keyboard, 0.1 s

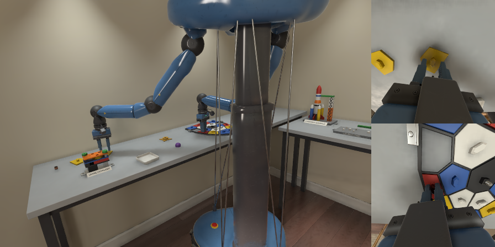R 97 418 1328, 0 100 1, 62 0 79, 12. L -505 409 1065, 0 100 1, 94 0 34, 34. Base. Camera 445, -2 26 96, 100 8 0

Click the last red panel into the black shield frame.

R> f3 x12
